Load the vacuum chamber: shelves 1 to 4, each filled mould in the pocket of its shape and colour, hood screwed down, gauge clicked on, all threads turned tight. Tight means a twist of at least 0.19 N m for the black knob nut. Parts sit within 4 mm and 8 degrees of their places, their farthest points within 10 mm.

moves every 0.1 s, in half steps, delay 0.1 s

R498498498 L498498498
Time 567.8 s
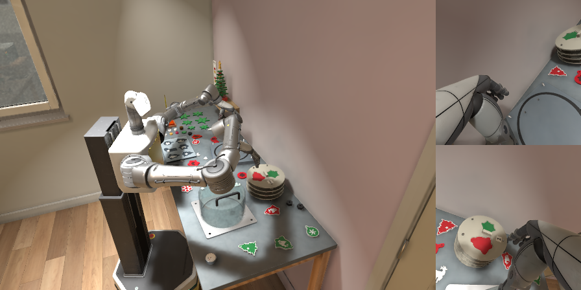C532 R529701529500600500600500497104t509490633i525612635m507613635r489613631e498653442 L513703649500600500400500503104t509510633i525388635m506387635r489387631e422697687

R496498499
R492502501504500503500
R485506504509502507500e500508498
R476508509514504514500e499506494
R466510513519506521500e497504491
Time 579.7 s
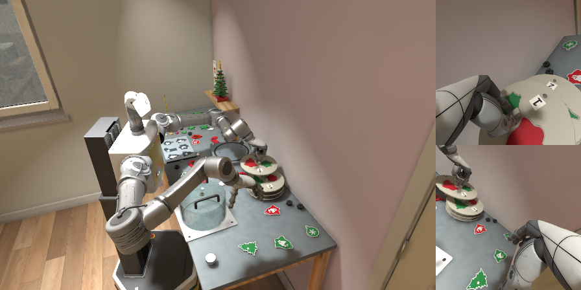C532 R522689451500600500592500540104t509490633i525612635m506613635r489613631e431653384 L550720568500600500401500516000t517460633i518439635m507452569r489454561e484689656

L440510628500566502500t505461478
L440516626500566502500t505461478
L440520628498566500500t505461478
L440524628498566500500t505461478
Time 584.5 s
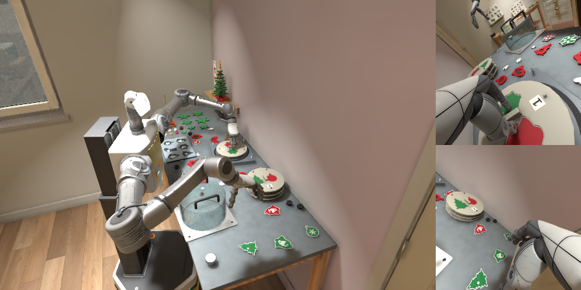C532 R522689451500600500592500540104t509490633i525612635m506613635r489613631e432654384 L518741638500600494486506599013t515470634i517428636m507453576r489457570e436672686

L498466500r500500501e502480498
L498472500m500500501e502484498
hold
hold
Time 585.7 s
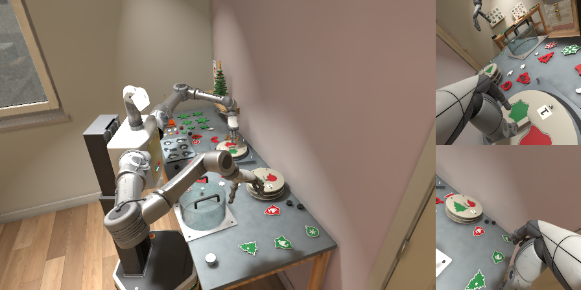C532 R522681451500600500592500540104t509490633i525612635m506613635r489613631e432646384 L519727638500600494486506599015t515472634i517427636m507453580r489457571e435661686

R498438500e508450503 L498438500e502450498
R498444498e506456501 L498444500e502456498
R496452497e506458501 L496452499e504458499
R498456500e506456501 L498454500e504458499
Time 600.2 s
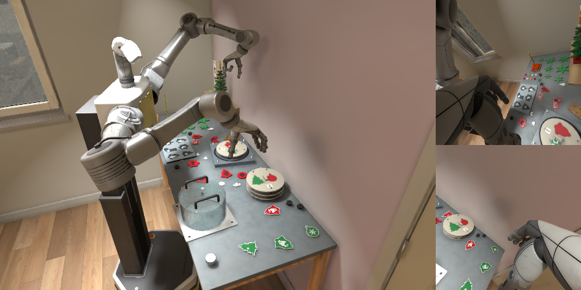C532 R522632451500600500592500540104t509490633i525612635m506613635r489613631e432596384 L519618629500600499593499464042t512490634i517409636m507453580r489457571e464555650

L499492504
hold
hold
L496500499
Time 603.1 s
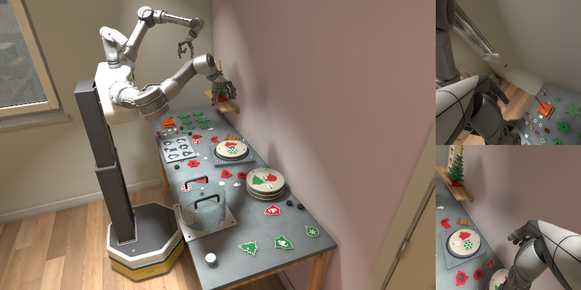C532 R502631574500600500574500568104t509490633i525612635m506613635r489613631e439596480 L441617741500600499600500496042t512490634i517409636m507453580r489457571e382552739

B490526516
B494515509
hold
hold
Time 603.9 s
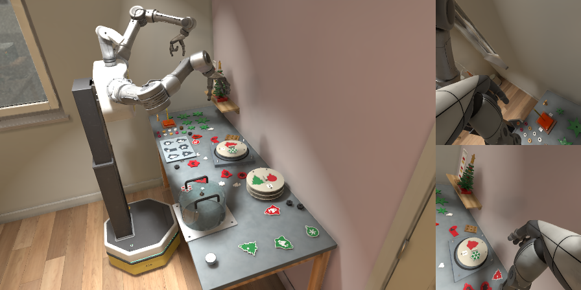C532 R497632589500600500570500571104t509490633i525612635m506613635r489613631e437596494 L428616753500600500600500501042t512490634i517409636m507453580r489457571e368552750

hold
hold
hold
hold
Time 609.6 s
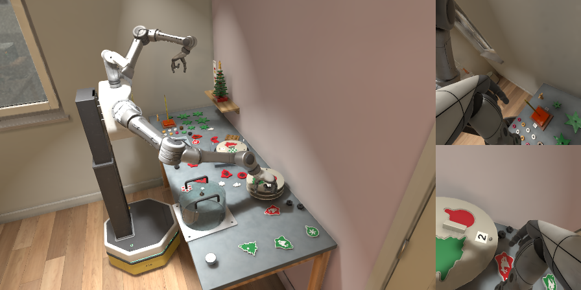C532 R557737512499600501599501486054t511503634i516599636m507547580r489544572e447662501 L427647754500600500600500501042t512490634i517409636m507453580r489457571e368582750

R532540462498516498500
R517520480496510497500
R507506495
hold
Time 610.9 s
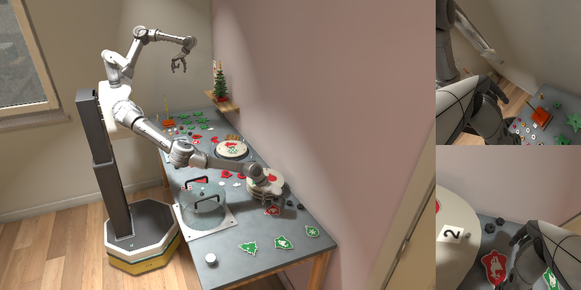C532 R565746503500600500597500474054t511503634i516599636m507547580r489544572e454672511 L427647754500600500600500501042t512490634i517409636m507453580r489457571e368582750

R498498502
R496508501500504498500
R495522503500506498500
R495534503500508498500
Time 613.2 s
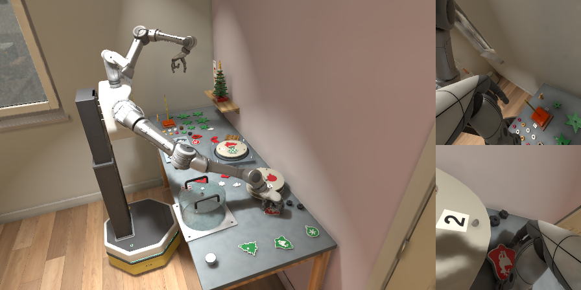C532 R565756503501600500595499469044t512508634i516591636m507547575r489544567e455678515 L427647754500600500600500501042t512490634i517409636m507453580r489457571e368582750

R489418521502488502500t500506500m500501498r500501498e491444464
R481398544502476502500e485428455
R474388567500462500500
R465404594500446500500
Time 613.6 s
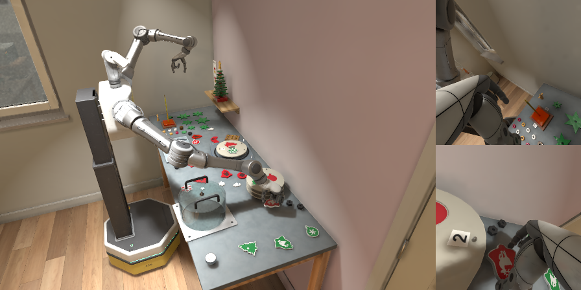C532 R563739509500600500598500479045t512508634i516591636m507548572r489545564e451664505 L427647754500600500600500501042t512490634i517409636m507453580r489457571e368582750

R460430613502434500500t500505500i500495500
R456462627502428502500t500505500i500495500
R453482632502424502500t500505500i500495500
R460494617502434500500t500499500i500498500m500499508r500499508
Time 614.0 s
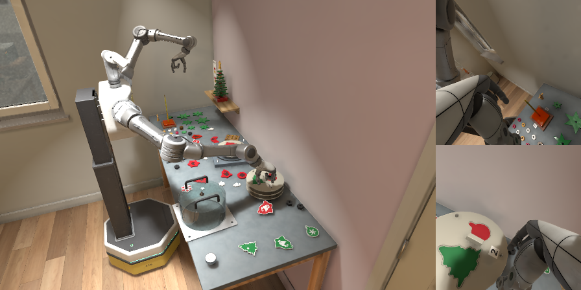C532 R555727532500600499597500524034t513515634i516584636m507548572r489545564e448657500 L427647754500600500600500501042t512490634i517409636m507453580r489457571e368582750

R476494567502462500500t500501500i500496500
R490496523t501502500i500494500
Rm500500502
R498498500500500500500t501504500i500494500
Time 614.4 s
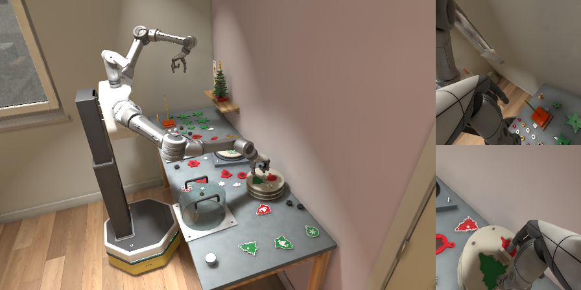C532 R552727543500600500589500546030t513517634i516580636m507547579r489544571e448657501 L427647754500600500600500501042t512490634i517409636m507453580r489457571e368582750

Rt501504500i500494500
R496496501t501504500i500494500
Rt501504500i500494500
Rt501504500i500494500
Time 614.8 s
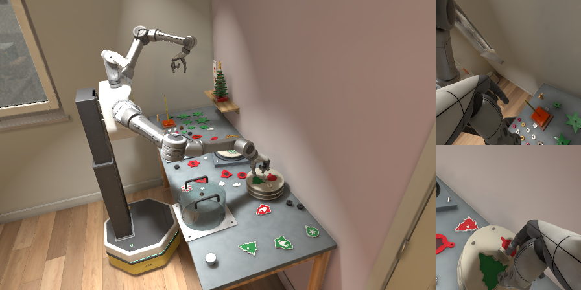C532 R552727543500600500589500546021t514522634i517572636m507547580r489544572e448656501 L427647754500600500600500501042t512490634i517409636m507453580r489457571e368582750

Rt501504500i500493499
Rt501504500i501493499
Rt501504500i501494500
R498498502t500504500
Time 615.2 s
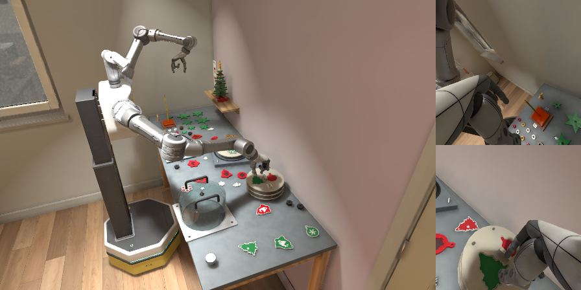C532 R552727543500600500589500546012t515527634i517563635m507547580r489544572e448656501 L427647754500600500600500501042t512490634i517409636m507453580r489457571e368582750

Rt501504500i500496500
Rt501505500i500495500
Rt501505500i500495500
Rt501505500i501496500
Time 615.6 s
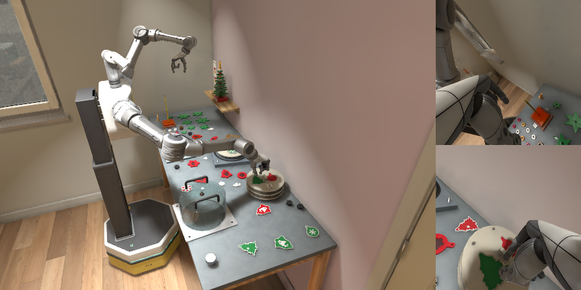C532 R552727543500600500589500546004t516532634i518558636m507547580r489544572e448657501 L427647754500600500600500501042t512490634i517409636m507453580r489457571e368582750

Rt501504500
Rt501504500
R498490502t501504501i500499500e503496505 L496492501e508494499
R498474502t501504500e503480505 L496476501e508478499
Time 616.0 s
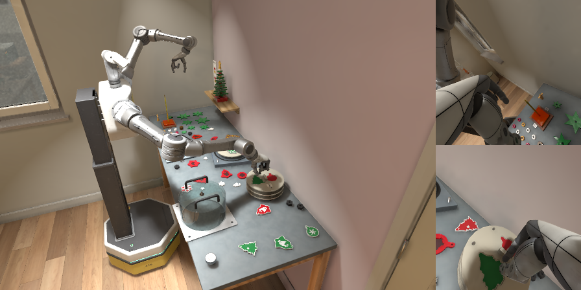C532 R552727543500600500589500546000t516537634i518555636m507547580r489544572e448657501 L427647754500600500600500501042t512490634i517409636m507453580r489457571e368582750

R498456500t501505500e503464505 L496458501e509462497
R496444499t501506500e504456503 L496448501e509456497
R496442501e504456503 L496446499e509456497
R496448501t500502499i500498499e503458505 L498450500e509458497
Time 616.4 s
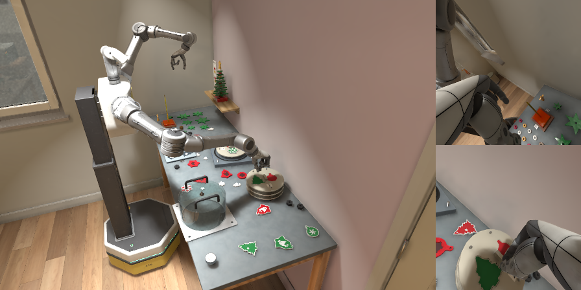C532 R552718543500600500589500546000t517542635i518556636m507547580r489544572e448647501 L427638754500600500600500501042t512490634i517409636m507453580r489457571e368573750

R498462502t501505498i501494498m500500498r500500498e505464507 L498462502e510460500
R498478502m500500497r500500497e505476507 L498480502e510472502
Rm500500496r500500497
Rm500500497r500500497
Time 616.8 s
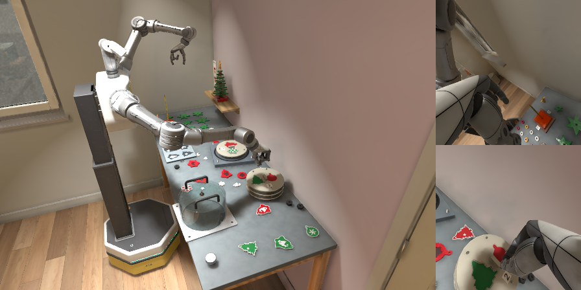C532 R552712543500600500589500546000t517543634i518555635m507547578r489544570e448642501 L427632754500600500600500501042t512490634i517409636m507453580r489457571e368568750

Rm500500497r500500497 L496498501
Rr500501497
hold
Ri500496499m500500499 B498494500
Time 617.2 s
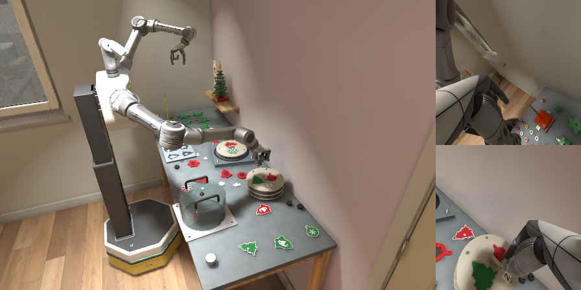C532 R552712543500600500589500546000t517542634i518555635m507547574r489544566e448641501 L427632754500600500600500501042t512490634i517409636m507453580r489457571e368567750

B494481499
B489465498
R498502488t501504499 B486453498
B484447498
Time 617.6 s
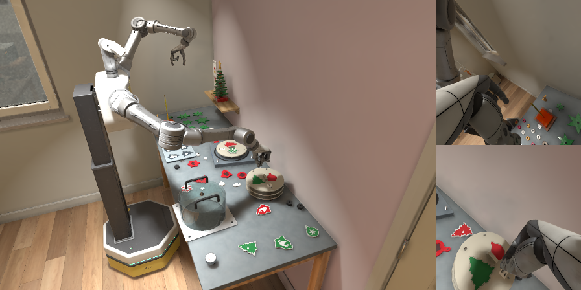C532 R552711535500600499589500546000t517542634i518555636m507547574r489545565e448641488 L427633746500600499600500501042t512490634i517409636m507453580r489457571e369567737

B484447498
Rt501504498 B485454498
Ri501497499 B489465498
B494481499
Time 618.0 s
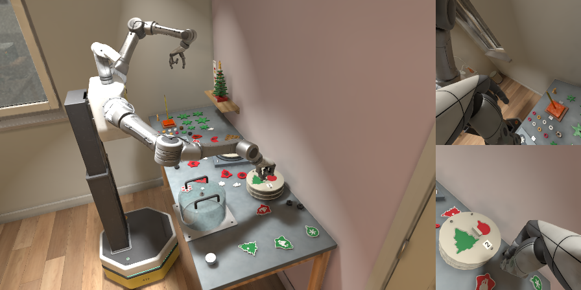C532 R553713509500600500589500545000t517542634i518555635m507547574r489545565e449641467 L430631720500600501600500500042t512490634i517409636m507453580r489457571e371568717

hold
hold
hold
hold
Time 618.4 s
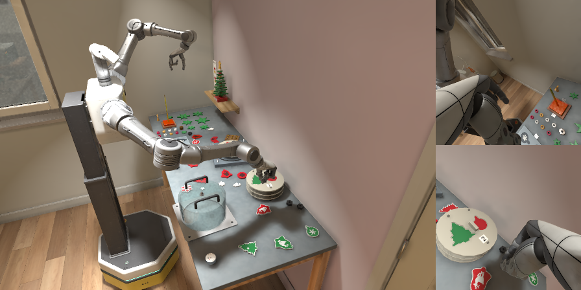C532 R553711508500600499589500545000t517542634i519555636m507547574r489545565e449641466 L430632720500600500600500500042t512490634i517409636m507453580r489457571e371568716

hold
hold
hold
hold
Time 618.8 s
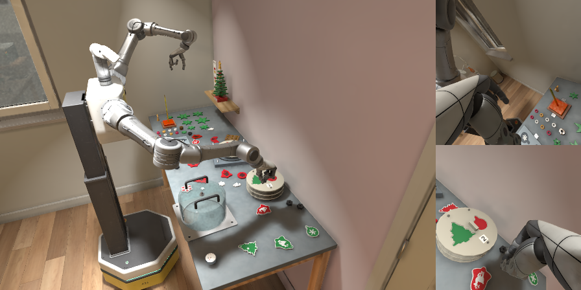C532 R552712507500600500589500545000t517542634i519555636m507547574r489545565e449641466 L430631718500600500600500500042t512490634i517409636m507453580r489457571e371567716

R497494506t501503499
R496482501
R496474497500504500500i500498499
R496496497500526500500t499494500i499507501m500500502r500500501
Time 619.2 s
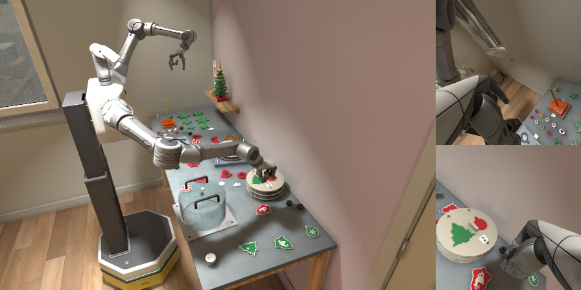C532 R552711507500600500589500545000t517542634i519555635m507547574r489545565e449641466 L430632719500600500600500500042t512490634i517409636m507453580r489457571e371567716

R498530498500550500500t496478501i498525503m500500504r500499504
R498558498500566500500t495468500i499531501m500500506r500499505
R498570500500576498500i499529499m500500502r500499505
R498578498500582498500t498486499m500500502
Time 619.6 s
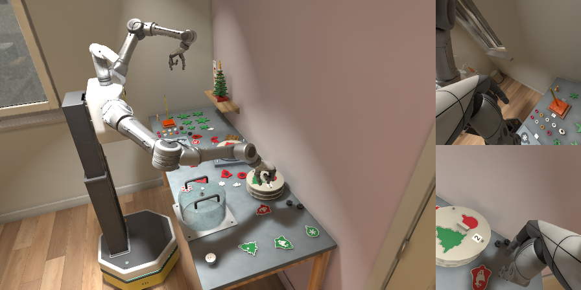C532 R552717506499600500599501511030t513517635i517581637m507547579r489544570e449648467 L430632719500600500600500500042t512490634i517409636m507453580r489457571e371567716

R498580498498582498500r500500501
R499580496498582500500m500500502
R496578497498580500500
R496572497498574498500t500501500
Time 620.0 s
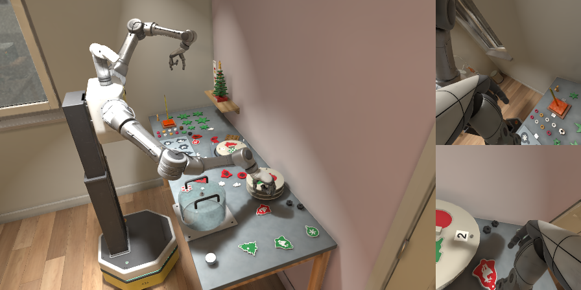C532 R553733505499600501590501455044t512509634i517593636m507547580r489543571e453665477 L430632719500600500600500500042t512490634i517409636m507453580r489457571e371567716

R496564497498566498500i500499499e531558576
R496546497498550500500
R498528500498532500500
hold
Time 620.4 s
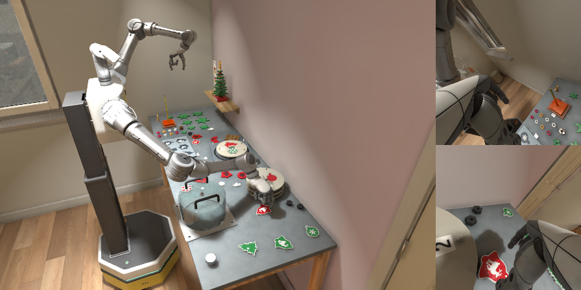C532 R553745505500600501564500423043t512510634i517592635m507547580r489543571e456673488 L430632719500600500600500500042t512490634i517409636m507453580r489457571e371567716

R496502499498504500500
R496498499
hold
hold
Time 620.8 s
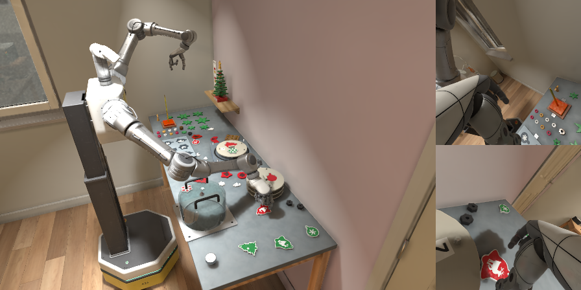C532 R553746505500600500561500421043t512510634i517592635m507547580r489543571e457674489 L430632719500600500600500500042t512490634i517409636m507453580r489457571e371567716

hold
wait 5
R496498497
hold
R498498498
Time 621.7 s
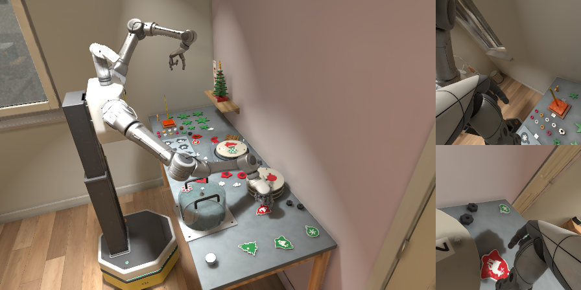C532 R553746504500600500561500421043t512510634i517592635m507547580r489543571e457674488 L430632719500600500600500500042t512490634i517409636m507453580r489457571e371567716

R498498500
hold
R498500500
R498510502500504500500
R497524504500508500500
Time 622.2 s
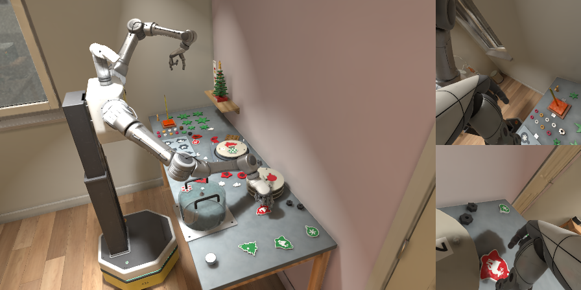C532 R553746504500600500561500421043t512510634i517592635m507547580r489543571e457674489 L430632719500600500600500500042t512490634i517409636m507453580r489457571e371567716

R497534504498508498500
R497538504498506498500i500497500
R496532501t501503500i500494500
R496524501
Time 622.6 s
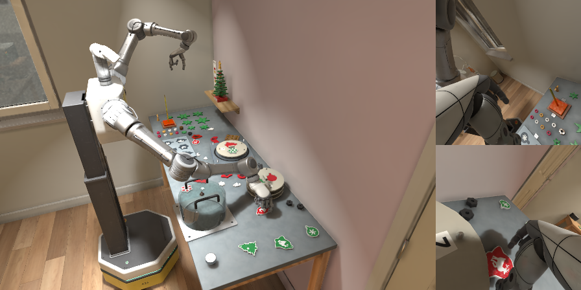C532 R553754505501600499557499418042t512510634i517590635m507547580r489543571e457679494 L430632719500600500600500500042t512490634i517409636m507453580r489457571e371567716

R496512497i500495500
Rt501503500i500495500
hold
Ri500496500
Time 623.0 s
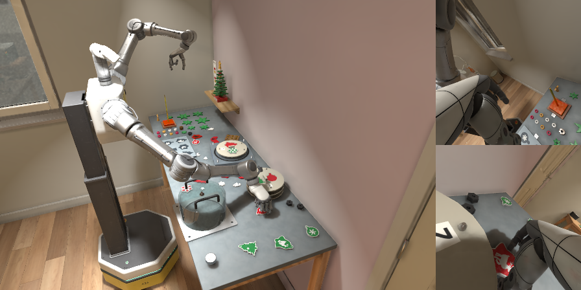C532 R553756505501600499557499418036t512513634i517583635m507547580r489543571e457680495 L430632719500600500600500500042t512490634i517409636m507453580r489457571e371567716

Rt501503500i500496500
Ri500496500
Rt500501500i499500500
Rt500505500i500496500m500500498r500500498
Rt500505500m500500496r500500497
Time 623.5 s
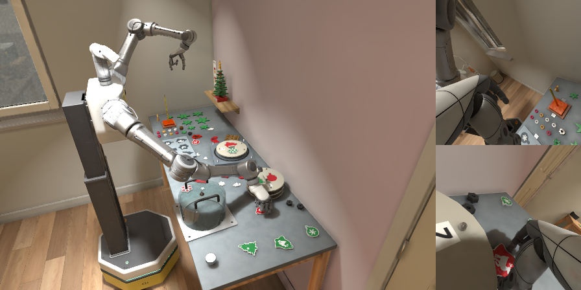C532 R553756505501600499557499418034t512513634i516581635m507547580r489543571e457679495 L430632719500600500600500500042t512490634i517409636m507453580r489457571e371567716

Rt500507500i501494500r500500497
Rm500500497r500500497
Rt500507500i500494499m500500497r500500497
R498498502t500507500m500500497r500500497
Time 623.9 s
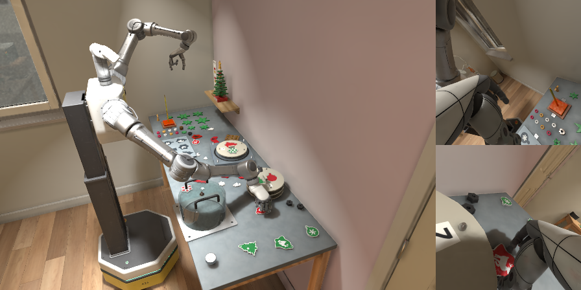C532 R553756505501600499557499418033t513514634i516580636m507547576r489544567e457679495 L430632719500600500600500500042t512490634i517409636m507453580r489457571e371567716

R498486502t500507500m500500497r500501497
R498468502
R493442503502498500500e504470476
R487418506502494502500t500507499i501494499m500501499e502456462
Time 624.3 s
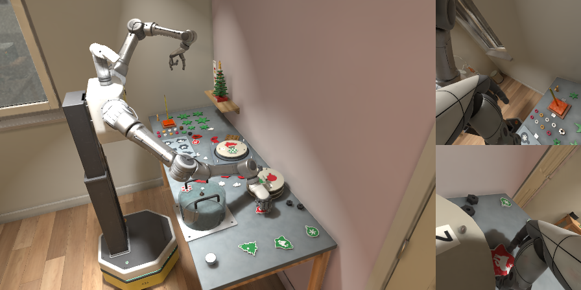C532 R553754505501600499557499418033t513514634i516579635m507547573r489544564e457679493 L430632719500600500600500500042t512490634i517409636m507453580r489457571e371567716

R478392515502486502500t500507499r500501500e496448449
R468376523502480502500t500507499e489440442
R461368528502476500500t500506499e487434441
R454374533500474500500t500506499e486434447
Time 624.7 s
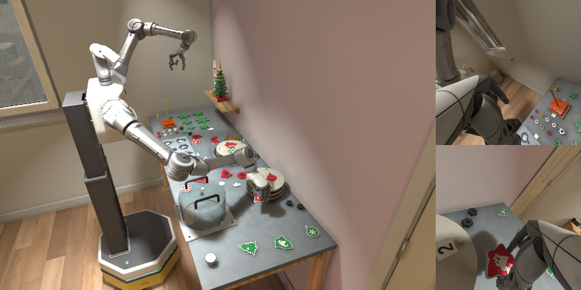C532 R549734508500600500564500423033t513515634i516580635m507548572r489545564e455668482 L430632719500600500600500500042t512490634i517409636m507453580r489457571e371567716

R436396547500460502500t500506499
R417420564500444502500t499507499
R401440576502432502500t499507500
R397450579502430502500t499507500
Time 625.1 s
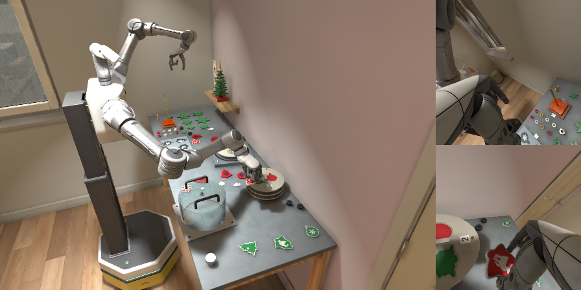C532 R537713517501600500582499443033t513514634i516579635m507548572r489545564e450656470 L430632719500600500600500500042t512490634i517409636m507453580r489457571e371567716

R393460581502430502500t499507500
R392474583500430502500t499507499e471464467
R394504583502430502500t499507499e475480476
R398532582502432502500t499507499e482500485
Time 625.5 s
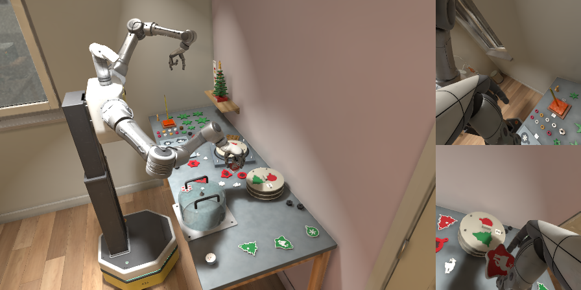C532 R516706533501600499599499488033t513514634i516579635m507548572r489545564e442648461 L430632719500600500600500500042t512490634i517409636m507453580r489457571e371567716

R401554578502434502500t499506499e485522492
R401564576502434502500t499506500e488538498
R404568574502436502500t499507500
R404570574502436502500t499507500
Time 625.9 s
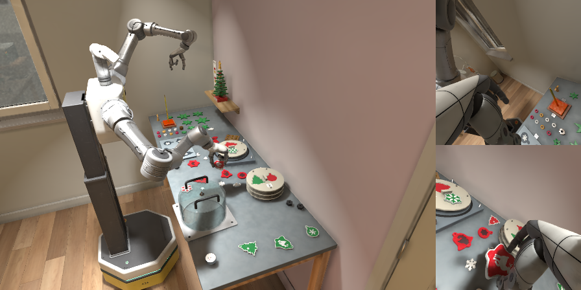C532 R496715549501600499594500534033t513514634i516579635m507548572r489545564e439651459 L430632719500600500600500500042t512490634i517409636m507453580r489457571e371567716

R404570574502436500500t499507499
R401568576502436500500t499507499
R404568574502436500500t499507499
R404570574502436502500t499507499
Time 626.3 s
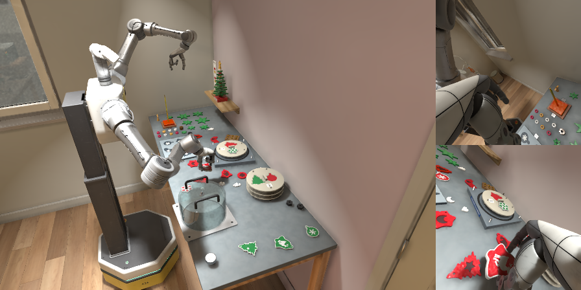C532 R475731566501600500566500575033t513514634i516579635m507548572r489545564e438665463 L430632719500600500600500500042t512490634i517409636m507453580r489457571e371568716

R406570575502438502500t498506499
R408566573502440500500t498506499e531546551
R422560561502446500500t498507500
R438552545502456500500t498507500
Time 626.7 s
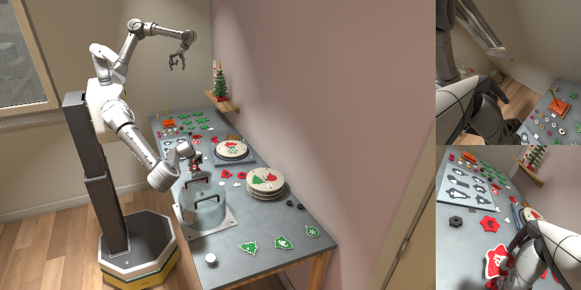C532 R457745581500600500530500596033t513514634i516579635m507548572r489545564e443674472 L430632719500600500600500500042t512490634i517409636m507453580r489457571e371568716

R459542530502476500500t498507500i501494499
R475534516t498507499
R487528506502502500500t498507499
R496524501502506500500t499505500i501496500
